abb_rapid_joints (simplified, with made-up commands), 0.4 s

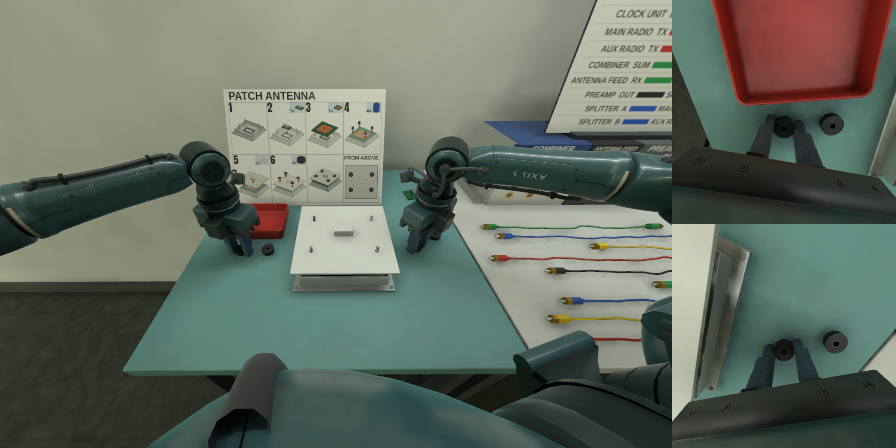R joints 98 69 -101 117 -89 85 -152, 394 -299 814, 0 0 -100, 34 -94 0, 27. L joints 91 26 -93 88 90 -87 29, 495 88 812, 0 0 -100, -55 -84 0, 27. Torso joints 259. Base. Head -16 42. Camera 110 -23 1193, 71 -21 -67, -28 -96 0
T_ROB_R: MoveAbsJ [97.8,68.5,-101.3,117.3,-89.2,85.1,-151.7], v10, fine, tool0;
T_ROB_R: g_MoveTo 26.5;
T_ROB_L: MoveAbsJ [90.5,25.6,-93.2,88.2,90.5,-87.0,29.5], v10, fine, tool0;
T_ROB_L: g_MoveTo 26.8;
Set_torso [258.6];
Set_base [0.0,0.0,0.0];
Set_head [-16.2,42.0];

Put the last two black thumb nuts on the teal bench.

T_ROB_R: g_MoveTo 43.5;
T_ROB_L: MoveAbsJ [90.6,25.6,-93.1,88.2,90.5,-87.1,29.5], v10, fine, tool0;
T_ROB_L: g_MoveTo 55.8;
Set_base [-0.1,0.0,0.0];
Set_head [-16.1,42.0];
